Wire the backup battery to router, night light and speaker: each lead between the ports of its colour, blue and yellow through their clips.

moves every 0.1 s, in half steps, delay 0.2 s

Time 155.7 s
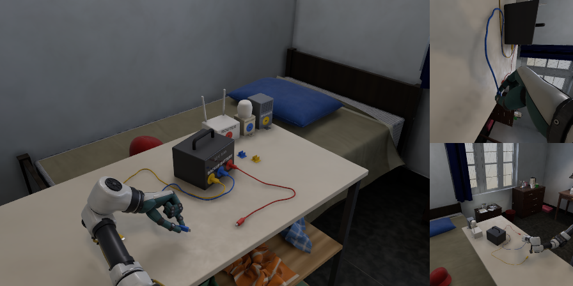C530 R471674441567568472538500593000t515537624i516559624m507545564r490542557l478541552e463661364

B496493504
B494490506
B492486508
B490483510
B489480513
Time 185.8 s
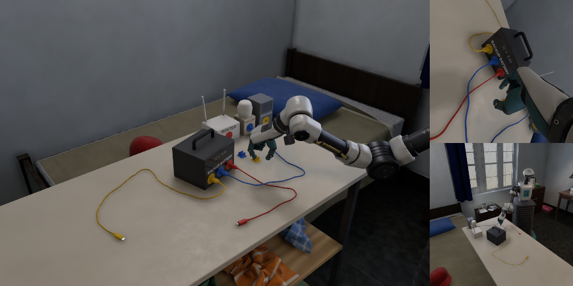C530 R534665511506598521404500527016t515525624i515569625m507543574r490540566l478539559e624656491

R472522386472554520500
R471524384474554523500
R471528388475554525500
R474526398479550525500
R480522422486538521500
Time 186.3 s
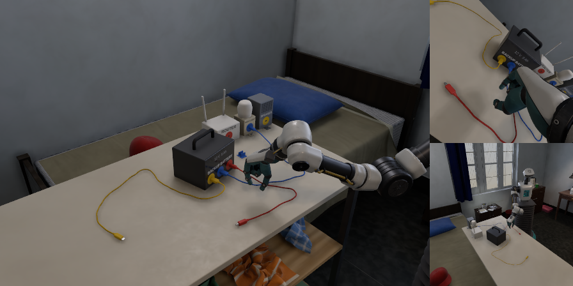C530 R526671480494600494427500568016t515525624i515569625m507543574r490540566l478539559e621655466

R487512448492524514500
R494504476495514507500
hold
R502498499
hold
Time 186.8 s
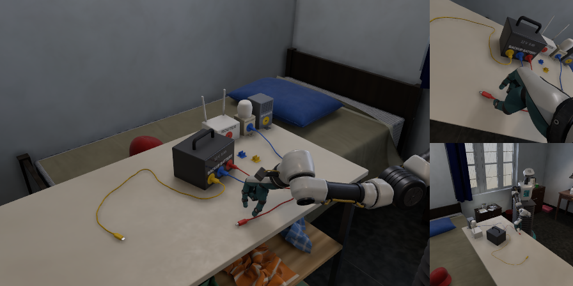C530 R521676462477596487451500587016t515525624i515569625m507543574r490540566l478539559e622652453

hold
hold
hold
R501496502
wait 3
R497502495t500503500i500497500
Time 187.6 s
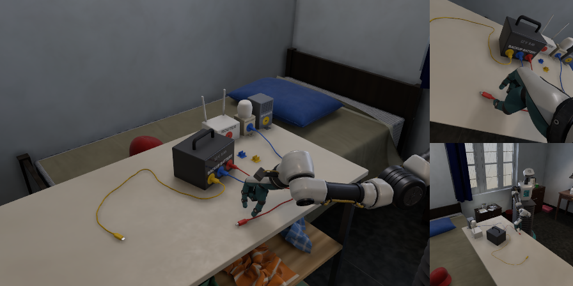C530 R521676462476596487451500587016t515525624i515569625m507543574r490540566l478539559e622652453

R492508490t501505499i501496499
R485518485499498503500t500503500i500497500
R481522483t501505499i501495499m500500499
R485524485t500499501i499500501m499500500
R492520490t500505499i500496499r500500499
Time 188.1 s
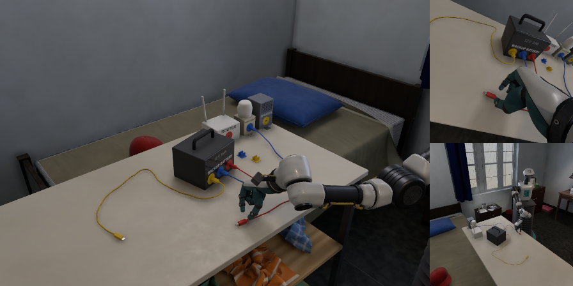C530 R518679460476596486450500587011t515529624i516565625m507543574r490540566l478539559e621651453

R497516495t499498501i499502501m500500501r499500500
R501506497t500498500
R501502497r500500501
Rt500496501i500501500
hold
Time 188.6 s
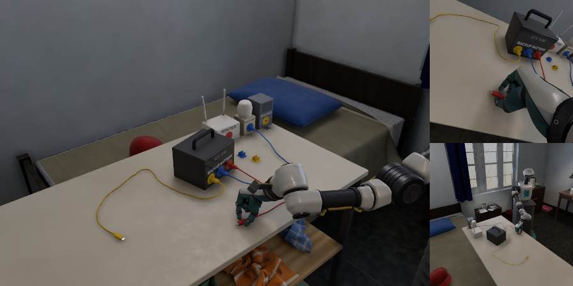C530 R516683458475596486450500587009t515530624i515565626m506543574r490540566l478539559e620650453

Rt500503501i500495500
Rt500504500
Rt500505500i500494500
Rt501506500i501494500
Rt500505500i501494500
Rt500506500i501494500
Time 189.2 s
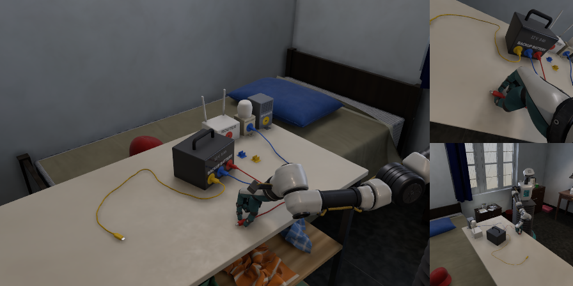C530 R516683458475596486450500587005t515532625i515560626m506543574r490540566l478539559e620649452

Rt501507498i501493498m500500499r500500499
Rt501513495i502488495m500500497r500500497l501500498
Rt502519492i503483492
R503502501m500500497r500500497l501500497
R503496501i503483493m500500497r500500497
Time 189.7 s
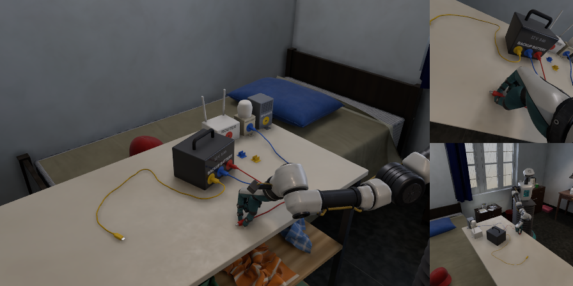C530 R516683458475596486450500587001t515534625i516556626m506543573r490540565l479539559e620649453

R504486500m500500497r500500497l501500498
R504474500m500500497r500500497l500500498
R504460498t501513496i501487495m500500497r500500497l500500498
R504452498t501508498i501491497m500500497l500500498
R502458499t501509498m500500497r500501498l500501498
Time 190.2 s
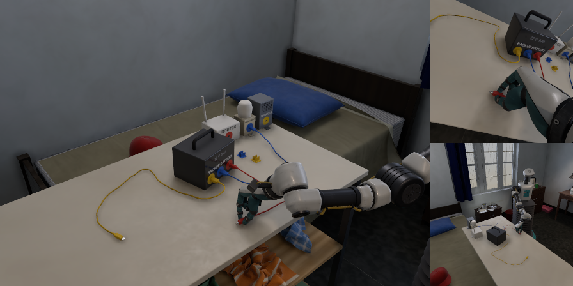C530 R516682458476596486450500587000t515535624i517556626m507544568r490540561l479539555e620649452

R502472499m500500497
R502484499m500501498l500501499
Ri501491497r499501499l500501499
hold
hold
